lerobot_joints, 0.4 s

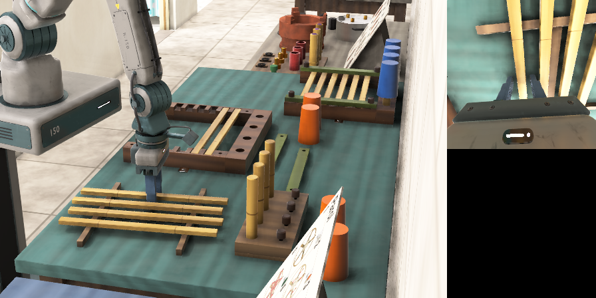R joints 15 42 1 122 -2 16 -30, 462 -102 803, 0 0 -100, 30 -95 0, 36. Torso joints 542. Base. Camera 1252 -1343 1542, -41 82 -40, 89 45 0
{"j1.pos": 15.0, "j2.pos": 41.9, "j3.pos": 0.8, "j4.pos": 122.0, "j5.pos": -2.3, "j6.pos": 16.2, "j7.pos": -29.6, "grip.pos": 33, "t1.pos": 542.3, "forward.pos": 0.0, "left.pos": 0.0, "turn_left.pos": 0.0}

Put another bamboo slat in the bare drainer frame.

{"j1.pos": 15.0, "j2.pos": 41.9, "j3.pos": 0.8, "j4.pos": 121.9, "j5.pos": -2.3, "j6.pos": 16.2, "j7.pos": -29.6, "grip.pos": 0, "t1.pos": 542.3, "forward.pos": -0.1, "left.pos": 0.0, "turn_left.pos": 0.0}
